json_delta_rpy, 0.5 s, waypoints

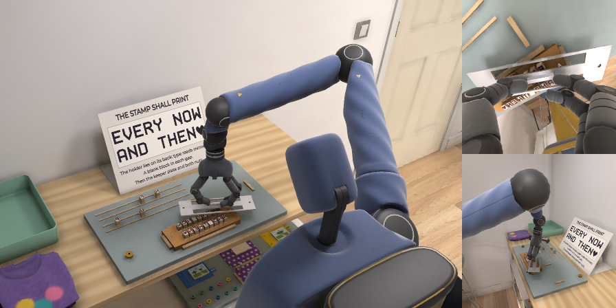R 631 -97 94, -17 3 -98, -57 -82 7, 36, tips 0 -30 159, 15 33 162, -15 23 158. Base. Camera -498 650 1310, 66 -46 -60, -54 -84 6

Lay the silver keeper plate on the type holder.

{"arm": {"position": {"x": -19.2, "y": 58.7, "z": -0.7}, "rotation": {"roll": 0.1, "pitch": 0.8, "yaw": 19.8}, "grip": 0.14, "thumb": {"thumb_x": 0.0, "thumb_y": 7.0, "thumb_z": -3.2}, "index": {"index_x": 0.0, "index_y": -10.3, "index_z": -3.8}, "middle": {"middle_x": 0.0, "middle_y": 0.4, "middle_z": -0.1}}, "base": {"forward": -0.1, "left": 0.0, "turn_left": 0.0}}
